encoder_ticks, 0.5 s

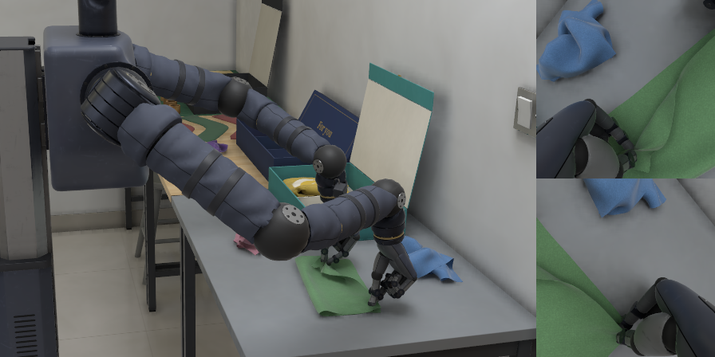R joints 51 29 -60 75 51 -81 29, 562 -181 822, -47 -7 -88, 87 12 -47, 0, tips 11 42 125, 17 50 125, 6 45 63, -10 43 56, -22 42 51. L joints 72 16 -97 75 67 -68 57, 532 29 825, -46 6 -89, -88 12 46, 0, tips 16 -42 122, 17 -55 124, 7 -45 63, -10 -43 56, -22 -42 51. Torso joints 742. Base. Camera -38 -1567 1556, 25 92 -31, 97 -25 2
2626,2376,1369,2898,2628,1125,2381,0,11,42,125,17,50,125,6,45,63,-10,43,56,-22,42,51,2862,2230,940,2899,2816,1270,2696,0,16,-42,122,17,-55,124,7,-45,63,-10,-43,56,-22,-42,51,742,0,0,2048

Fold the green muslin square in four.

2634,2370,1371,2885,2630,1122,2374,19,15,24,124,15,70,126,6,44,73,-10,41,63,-21,39,59,2867,2227,945,2889,2822,1266,2687,17,15,-24,124,15,-70,125,6,-43,73,-10,-41,63,-22,-40,58,742,0,0,2048
